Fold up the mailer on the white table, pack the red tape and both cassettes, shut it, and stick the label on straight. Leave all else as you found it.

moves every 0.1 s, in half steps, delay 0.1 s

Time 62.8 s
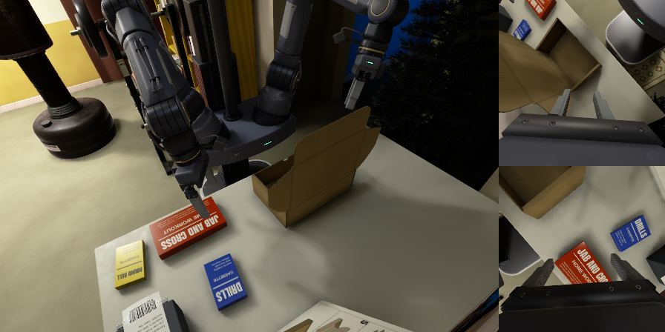C543 R464627354518598489501489401110e425535425 L561598405468591473523535591044e542532489

R451506491506464515500e512506483 L505470497506480534500
R451510493504464516500 L506472490508480533500
R453514493504464516500 L504476483507478531500
R453516491504464516500 L505480476508478533500
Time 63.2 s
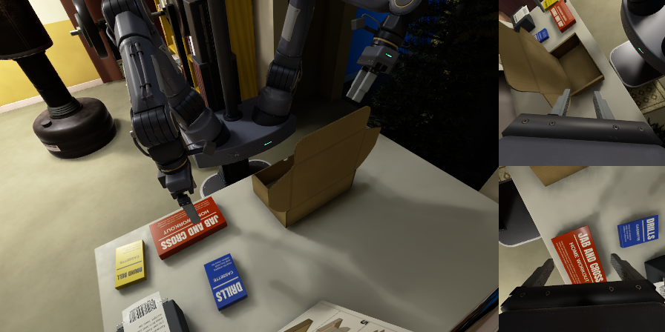C543 R454629352509600496528494404110e426536422 L562592404451583471500533594044e544533484

R459514493505468513500 L505484468506478534500
R468512495502474510500 L506486464505480532500
R479508497501484506500 L505486462505480532500
L505488460505478532500
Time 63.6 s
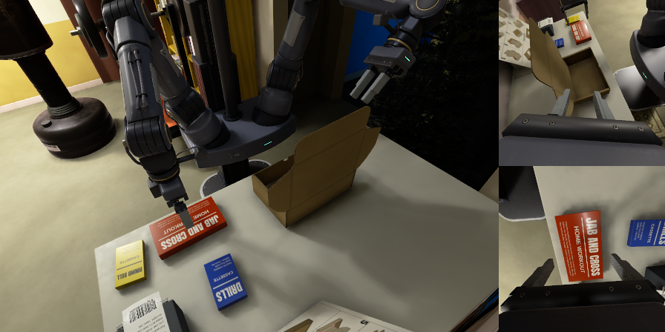C543 R446632350501600500548500412110e427538418 L563588397438571467479526594044e546536474

L507488459505478532500
L506486457506478534500
R499500502 L507486459506478534500
R499500502 L507488461505480532500e514520466
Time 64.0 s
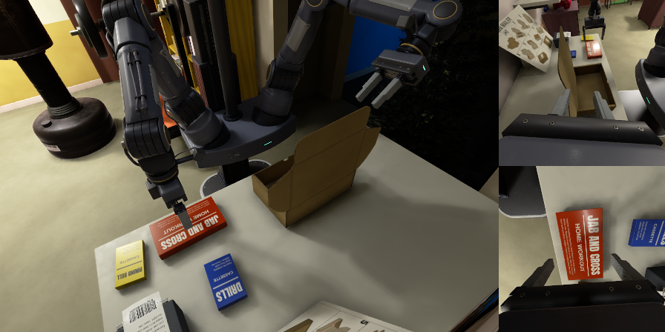C543 R446632350500600500549500413110e427538418 L565586388429558460460514591044e550540466

L505490470506484525500e510518471
L503492479504488518500
L502494489
hold
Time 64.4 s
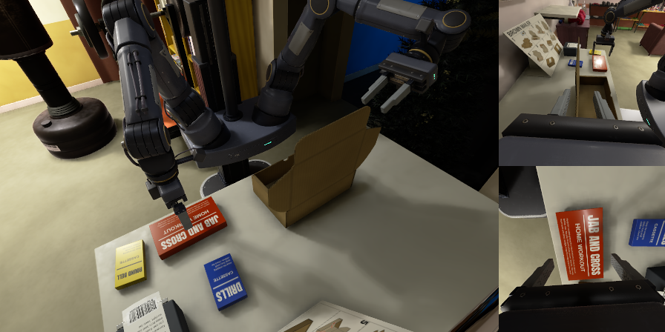C543 R445632350500600500549500413110e427538418 L566584382425548454449503586044e552544461

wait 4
R499498502 L499498502
hold
hold
R498518500
R498536500
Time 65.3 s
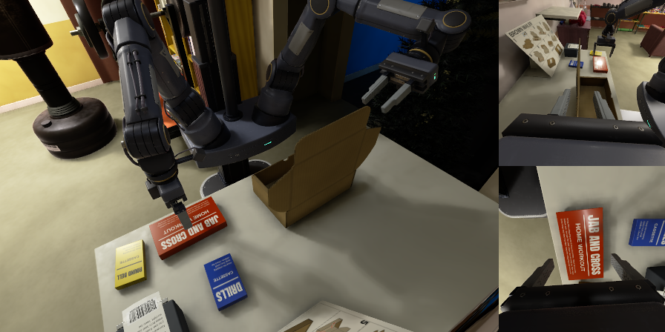C543 R445632350500600500549500413110e427538418 L566584382425547454449503586044e552544461

R500552500
R500558500500498500500
R500558502
R499550502500500500493
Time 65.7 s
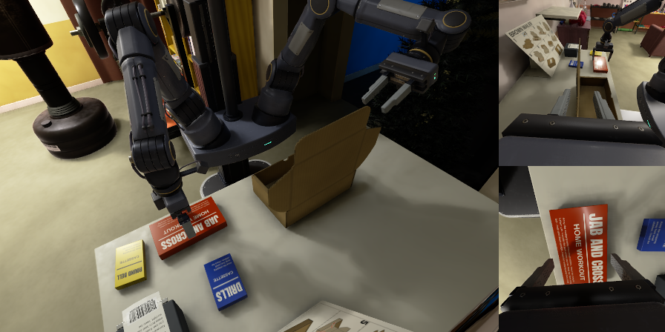C543 R445643350500600501549500413110e430540413 L566584382425547454449503586044e552544461

R499540502
R498530500
R500518502
hold
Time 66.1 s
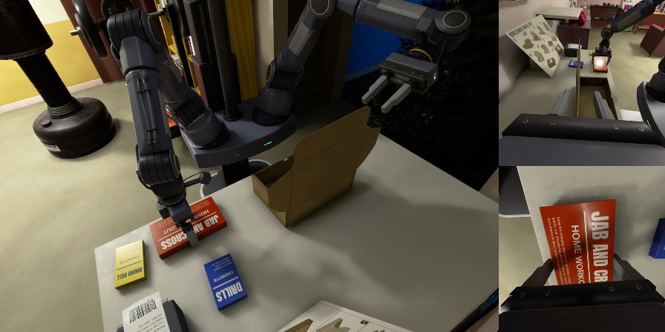C543 R445651350500600501549500413105e432542409 L566584382425547454449503586044e552544461

R500500502500500500493
hold
hold
R499500502500500500504
hold
hold
L499498502
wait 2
R500484502
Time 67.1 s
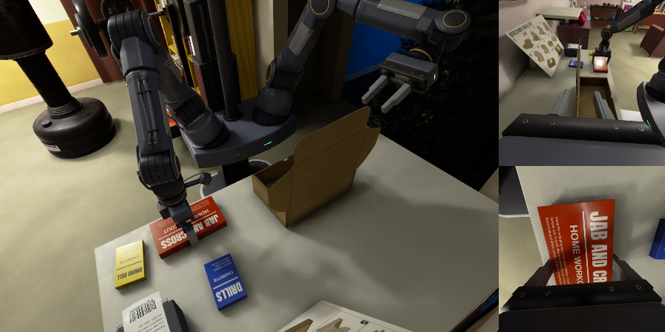C543 R445651350500600501549500413104e432542408 L566584382425547454449503586044e552544461

R503464503
R512432505
R521408509e492476543
R529398512
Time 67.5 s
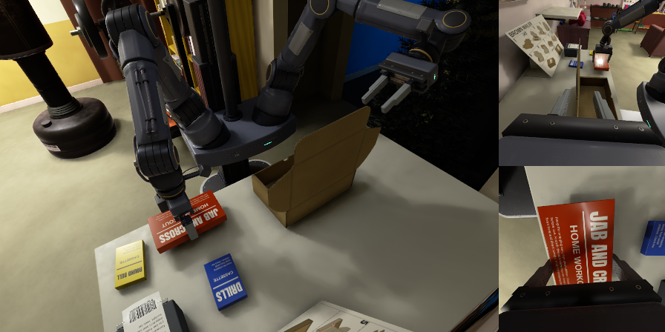C543 R447642350500600501549500413104e430541412 L566584382425547454449503586044e552544461

R537408516
R555436522
R575468530500498500500
R593488538
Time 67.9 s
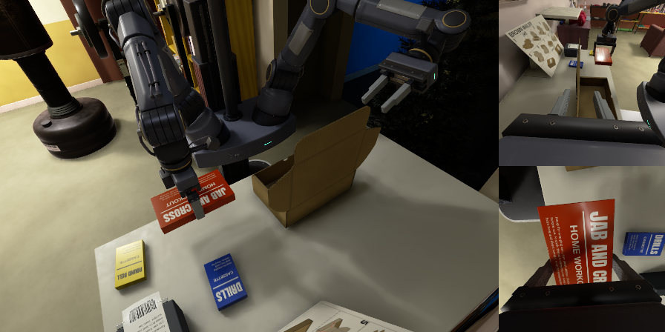C543 R456627354500600500549500413104e429537420 L566584382425547454449503586044e552543461

R600496540
R602500541
R603502543
R603500543e552502502
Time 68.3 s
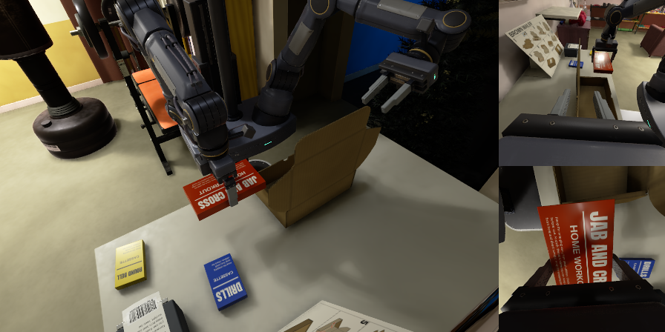C543 R477626361500600501550501413104e435536421 L566584382425547454449503586044e552543461

R598500542500498500500e556504503
R601500544e558506503
R601500544e558508501
R599500544e558510503
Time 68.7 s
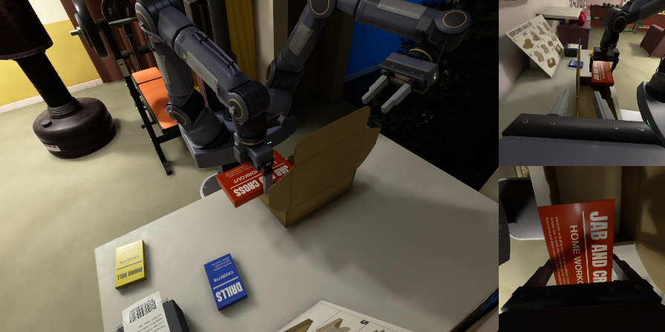C543 R497627370499600500550501414104e446537421 L566584382425547454449503586044e552543461

R598500542500498498500e561514504
R598500542
R592500540
R569500531
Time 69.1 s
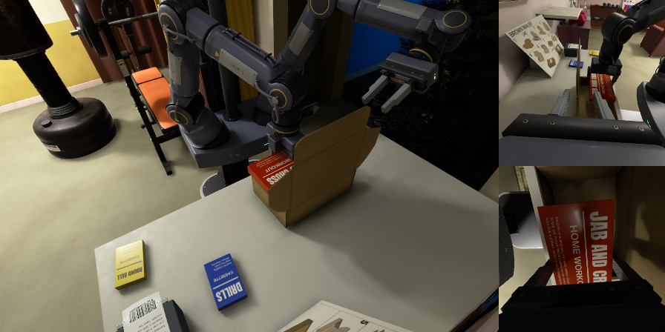C543 R518627378500600500551500414104e458539422 L566584382425547454449503586044e552544461

R546498520
R521498511
R507498504
hold
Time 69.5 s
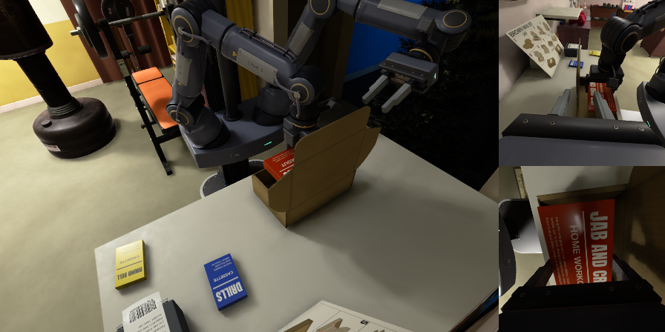C543 R527627382500600500551500414104e465542423 L566584382425547454449503586044e552544461

hold
R496498501
hold
R500506498500498500500
R503522495502496500500
R504546493502496500500
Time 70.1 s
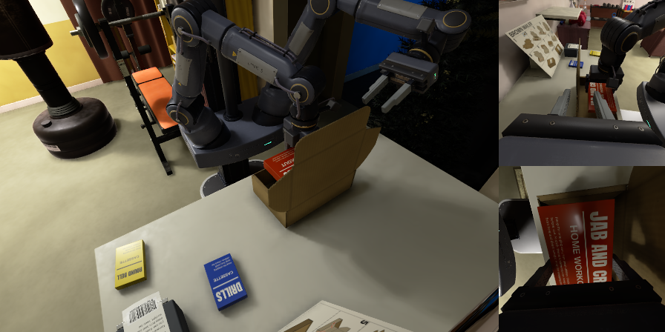C543 R527628382500600500552500414104e465542423 L566584382425547454449503586044e552544461

R504568493
R501578496
R499576496
R500562498
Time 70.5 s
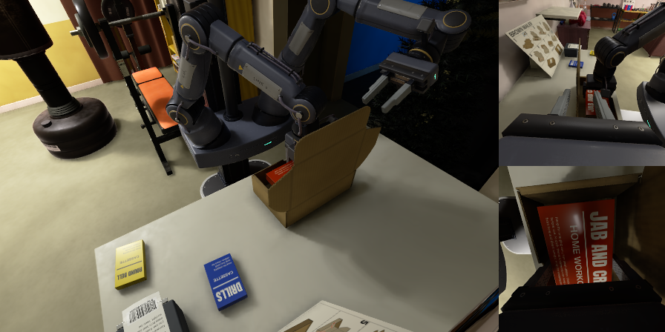C543 R528640380500600501553501415104e470546419 L566584382425547454449503586044e552544461

R500542500e521516493
R499524502500498500510e514508499
R499508502
R498500500
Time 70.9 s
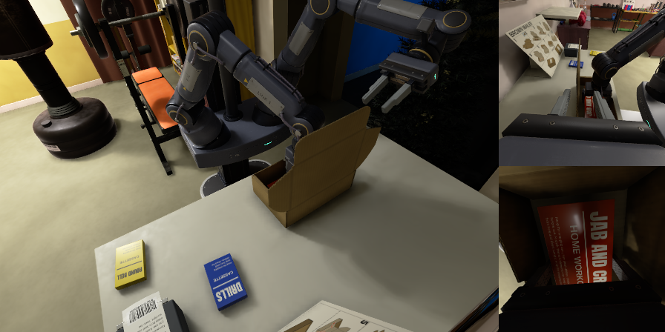C543 R528651380500600501554501416104e474549417 L566584382425547454449503586044e552543461

hold
hold
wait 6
R496498499
hold
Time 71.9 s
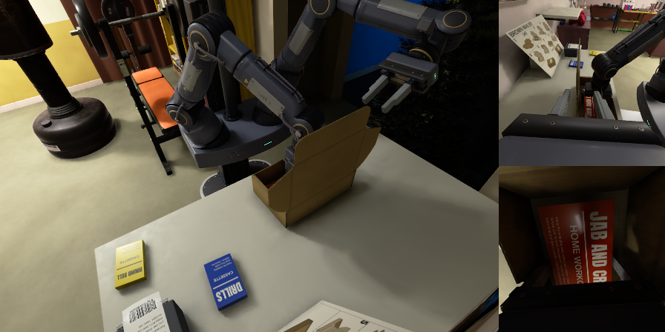C543 R528651380500600501554501416110e474549417 L566584382425547454449503586044e552543461

hold
hold
R499482502
R499460502
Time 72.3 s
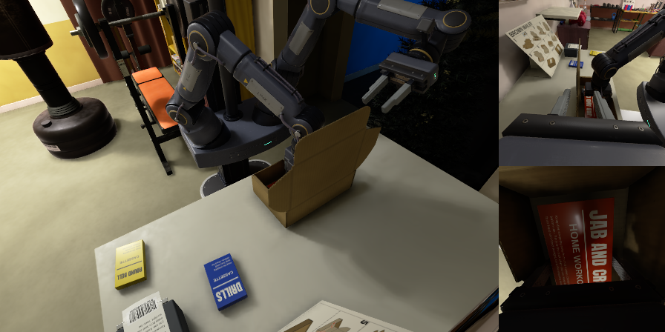C543 R528650380500600501554501416110e474549417 L566584382425547454449503586044e552543461

R499436502
R495422505
R488412511500502500500
R478408511500506500500
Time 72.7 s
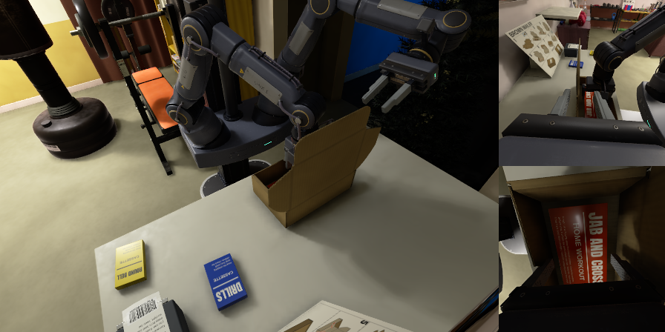C543 R528639380500600501554501416110e470545419 L566584382425547454449503586044e552543461

R462430497500516500500
R449460475500528500493
R441486460500534500500
R439494453500538500500e479494497
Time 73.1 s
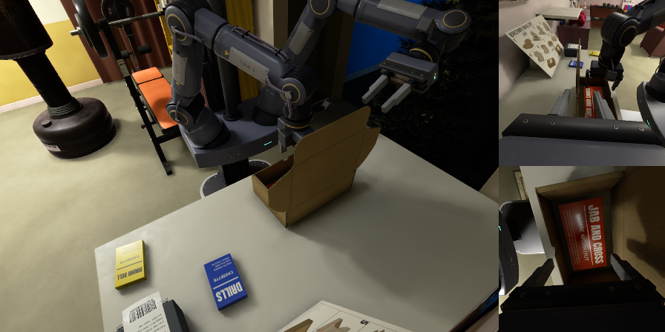C543 R521625379500600501544501410110e461540422 L566584382425547454449503586044e552543461

R437498451500540500493e483496496
R439500453500538500500
R437500451500540500493
R437498451500538500500
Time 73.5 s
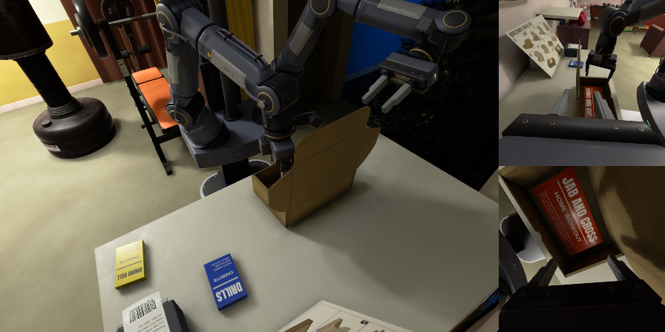C543 R507625368501600501515501401092e455539421 L566584382425547454449503586044e552543461

R437498451500540502493
R439498453500538502500
R439498453498538500497
R437498451498538500500
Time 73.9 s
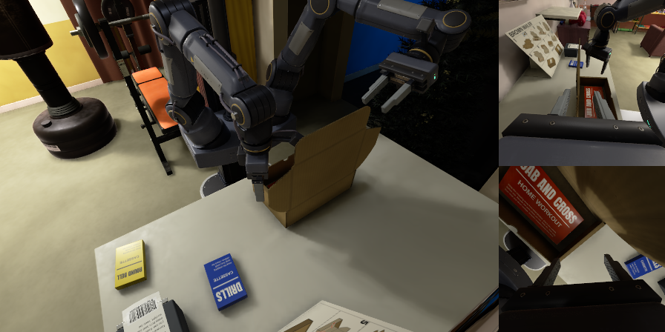C543 R497625360500600501491501400084e453539419 L566584382425547454449503586044e552543461

R439498453500538500500
R437500451500540500500
R437500451500540500500
R439498451498538500500e503512479
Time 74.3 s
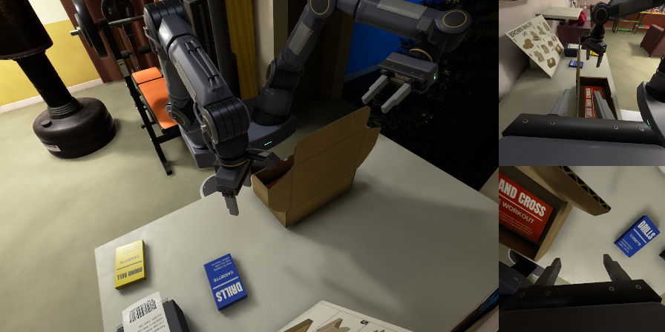C543 R484625349501600501464501407081e450540415 L566584382425547454449503586044e552543461

R446500447498538500500
R458500446500538500500
R473504439500540500500
R486506431500538500500
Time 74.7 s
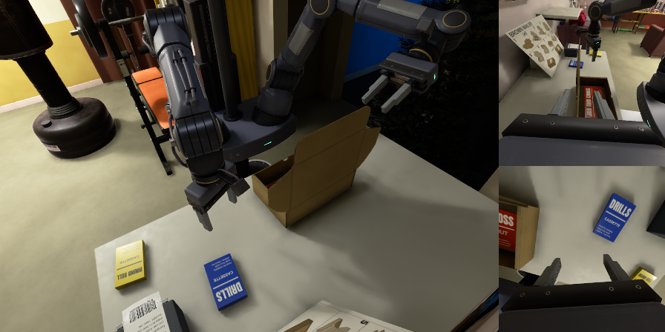C543 R473625338501600500439501420081e451543410 L566584382425547454449503586044e552543461

R500512430500538500500
R504516429500538500500
R506520431498538500500
R505524433498536500500
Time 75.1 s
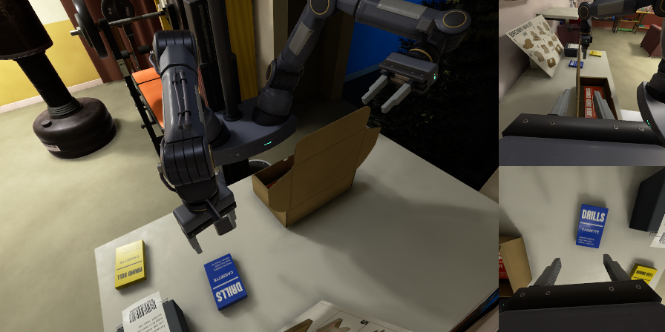C543 R472627324501600501420501440081e456553399 L566584382425547454449503586044e552543461

R506522445498530500500
R503518462500522500500
R502508483
hold
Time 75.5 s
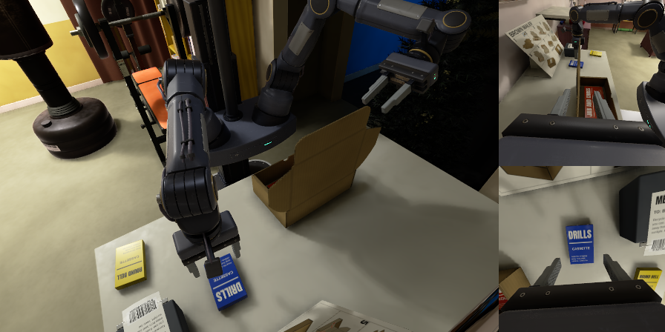C543 R473632312500600500409500459081e459564389 L566584381425547454449503586044e552543461

hold
hold
hold
R500514502
R503534503500500500495
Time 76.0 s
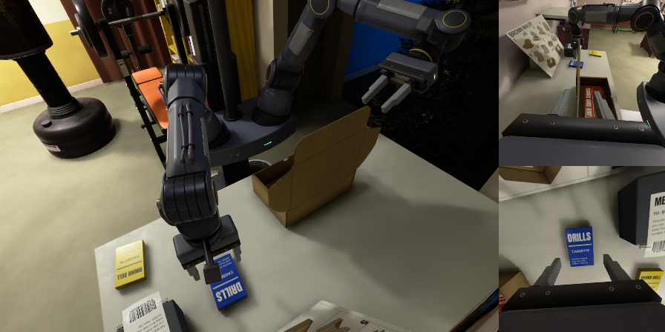C543 R473632311500600500408500460081e459565388 L566584382425547454449503586044e552543461

R503556503
R503564503
R503562503
R501550504498498500495
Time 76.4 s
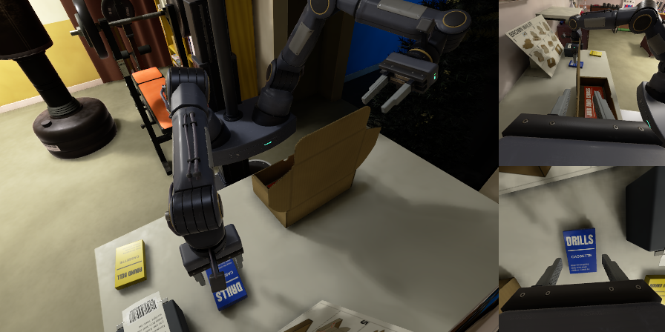C543 R474642312500600501408500460076e460567387 L566584382425547454449503586044e552543461

R499538502
R499526502500500500495
R500514500
R500510502500500500495
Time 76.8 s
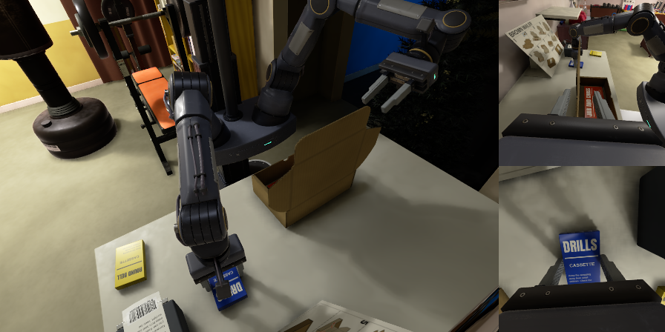C543 R474650312500600500409500459069e461569386 L566584382425547454449503586044e552543461

hold
R500510502500500500495
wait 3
R499494502e507500503
R499472506e504492507
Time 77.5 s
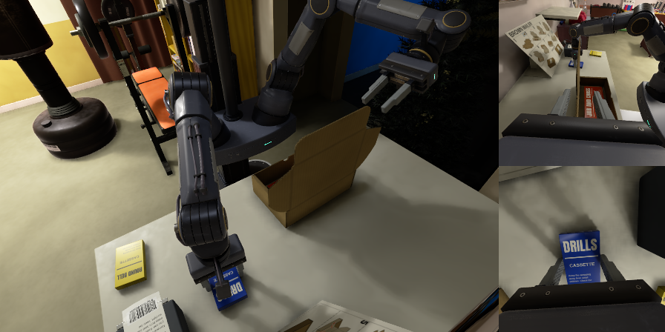C543 R474650312500600500409500459068e461569386 L566584382425547454449503586044e552544461

R497434515e496472519
R493406524e488456529
R492396535500498498500e486446538
R490410545
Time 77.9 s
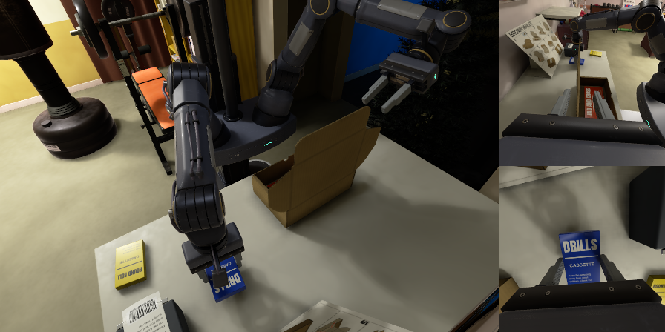C543 R474639314500600500409500459068e460564390 L566584382425547454449503586044e552544461

R485438567
R480468589500498502500
R479490604
R487498608502496500500
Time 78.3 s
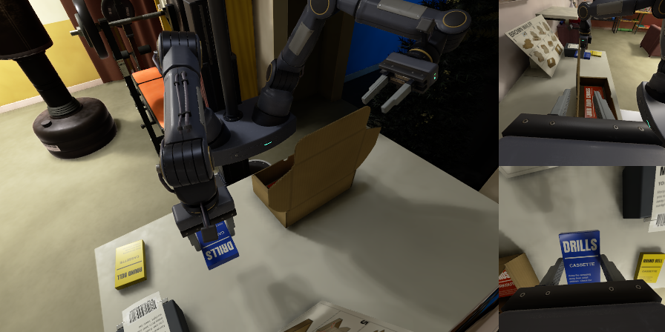C543 R470626330500600499409500458068e455546407 L566584382425547454449503586044e552544461

R513502598502496500500
R545502586502496500500
R575500573500494502500
R587500562e533492533
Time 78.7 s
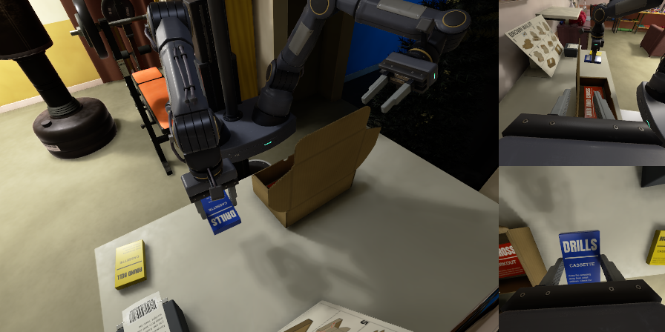C543 R475627348500600500410500456068e452539419 L566584382425547454449503586044e552544461

R596500559500496500500e542498531
R594500560500496498500e539500528
R592500560501494498500e539504526
R594498560e540506523
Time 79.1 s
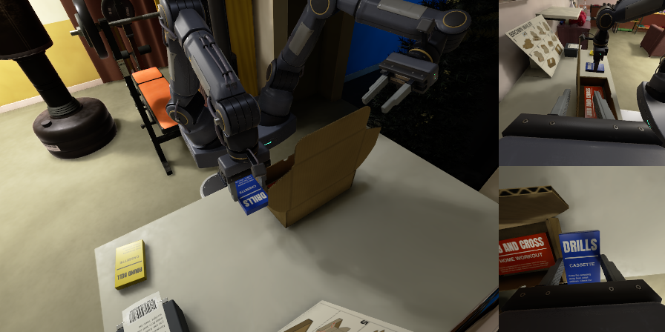C543 R492627359500600500412500453068e459539424 L566584382425547454449503586044e552544461

R596500559500496500500
R594500558500496500500
R592500560500494500500
R594498560
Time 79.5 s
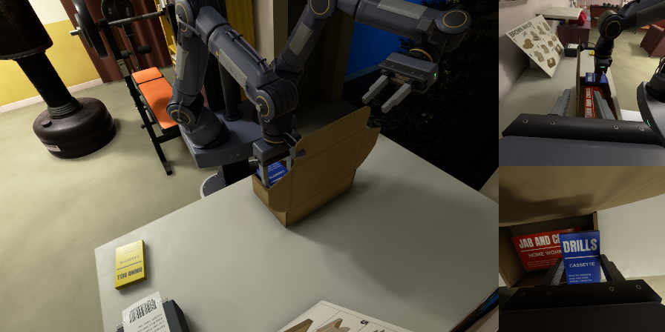C543 R512627371500600500413500450068e467540429 L566584382425547454449503586044e552543461

R592498558500496498500
R587500555500496498500
R568500544500496500500
R546500530
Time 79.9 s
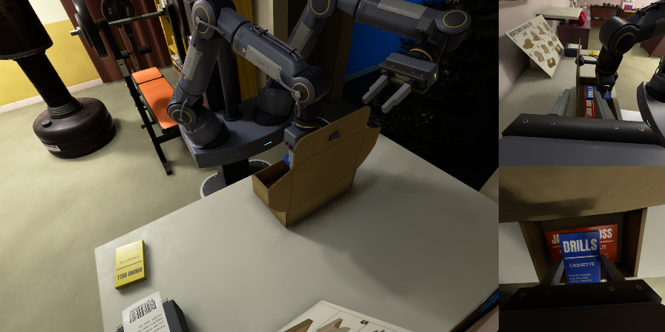C543 R533627384500600500415500447068e478545434 L566584382425547454449503586044e552543461

R522498513
R505498505e507504504
Re503502503
hold
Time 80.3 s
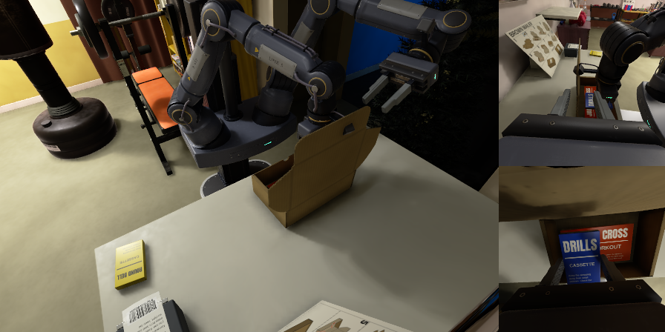C543 R538627386500600500415500447068e480546435 L566584382425547454449503586044e552543461

hold
hold
L496498501
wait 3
R501516498
R504536493
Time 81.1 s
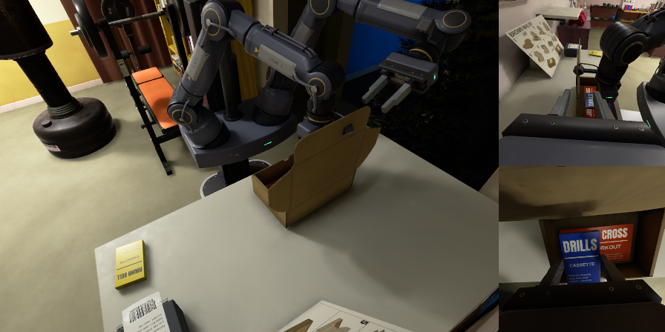C543 R538628386500600500415500447068e481546435 L566584382425547454449503586044e552543461

R504558491
R503564493500500498500
R500556498
R498538500500500498513 L496498501
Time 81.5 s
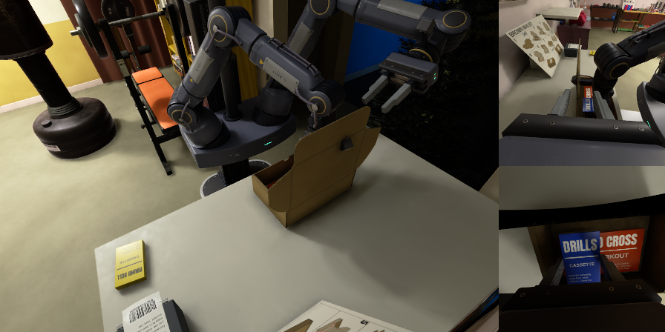C543 R539639385500600500415500447068e484549433 L566584382425547454449503586044e552543461

R498516500
R498504500
hold
hold
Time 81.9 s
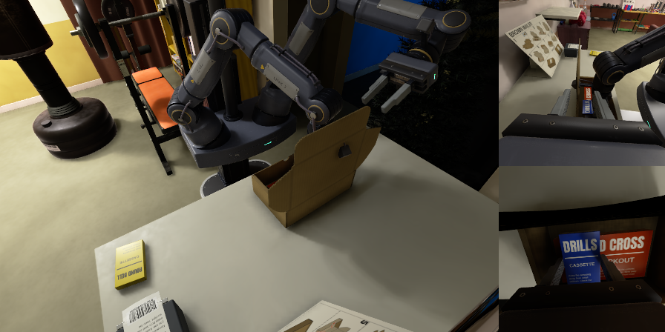C543 R539643384501600500415500447072e485551432 L566584382425547454449503586044e552543461

hold
hold
hold
R498480500
R497458503
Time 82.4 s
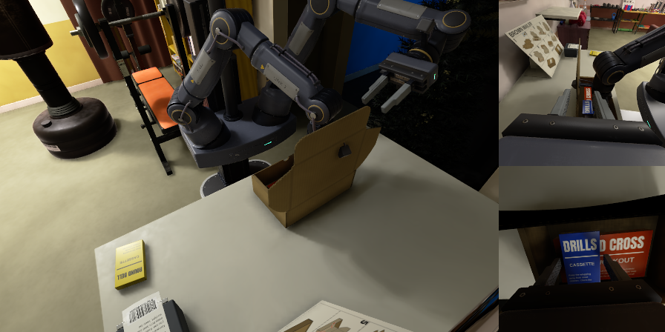C543 R539643384500600500415500447081e485551432 L566584382425547454449503586044e552543461

R490430511
R481418515e470472521
R460428503
R440454488500502500500
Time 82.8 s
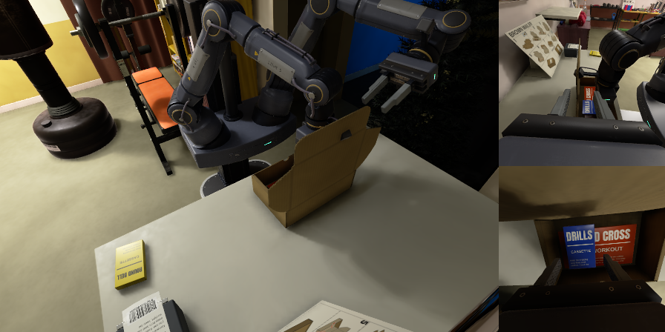C543 R537629386501600500415500447081e480546435 L566584382425547454449503586044e552543461

R416480466500504502500
R405494455500506502500
R397500448500506500500
R398502450
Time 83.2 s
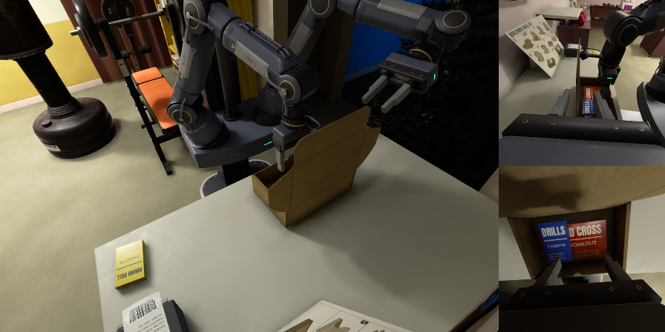C543 R520625379500600500414500449081e470540434 L566584382425547454449503586044e552543461

R396500451500504500500e455486482
R398500450500506500500
R397500448500506502500
R397500448500506502500
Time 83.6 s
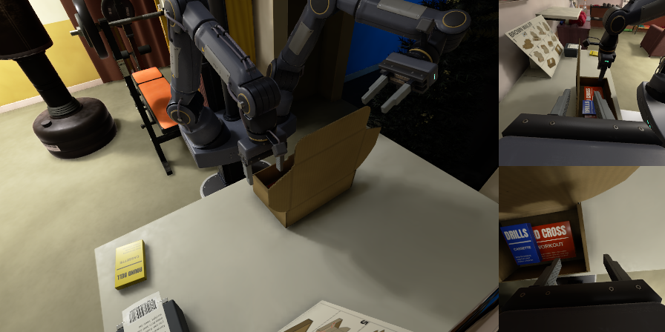C543 R498625369501600500412501452081e459537430 L566584382425547454449503586044e552543461

R400500450500506500500
R398500450
R400500450498504500500
R397500448498506500500
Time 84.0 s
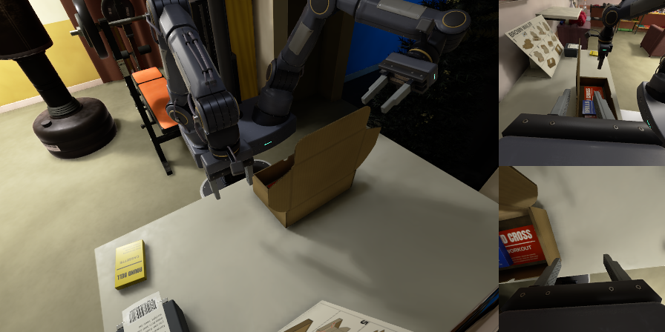C543 R478626358501600500411501455081e450536425 L566584382425547454449503586044e552543461

R398500450500506500500e479508474
R395500449500506500500
R400500450
R400500450498506500500
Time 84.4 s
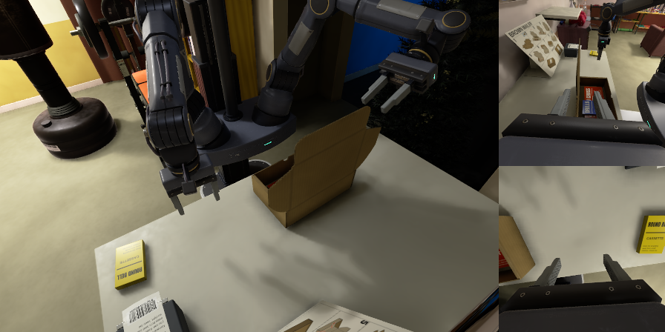C543 R457626347501600500409501459081e444537420 L566584382425547454449503586044e552544461

R400500452500506500500
R400500452500506502500
R400502450500504502500
R402506449498506500500
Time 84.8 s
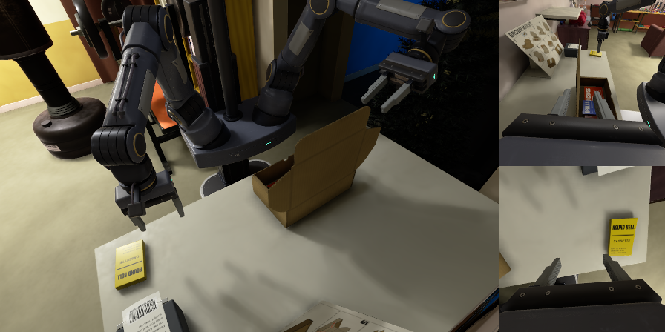C543 R433626336500600501407501463081e439542409 L566584381425547454449503586044e552543461

R402516451498506500500
R409522456500504500500
R428524466500504500500
R451520477e494526466
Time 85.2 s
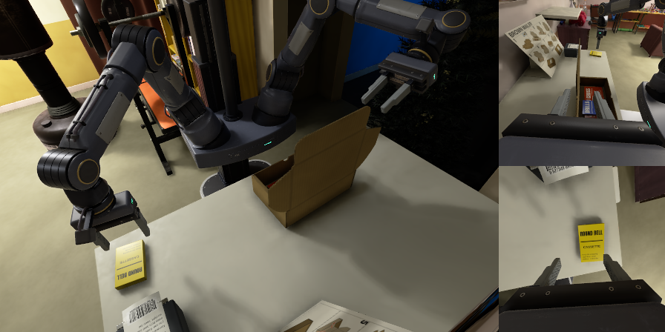C543 R415631326501600501406501466081e434549399 L566584381425547454449503586044e552543461

R479510491
hold
hold
hold
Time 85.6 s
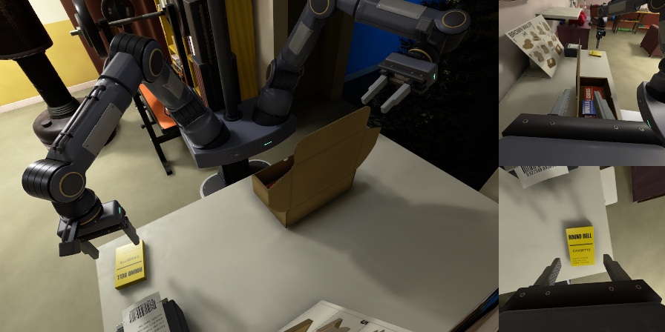C543 R412632325501600500406501466081e434551397 L566584381425547454449503586044e552543461

hold
L500498502
L503498503
R503498503
hold
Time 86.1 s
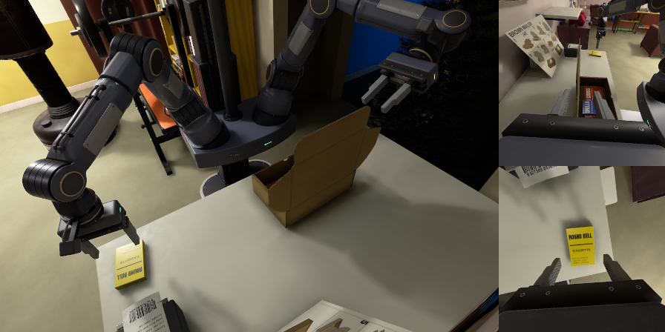C543 R412632325501600500406501467081e434551397 L566584382425547454449503586044e552543461

hold
hold
R500514500
R500534500500500500495
R502556500
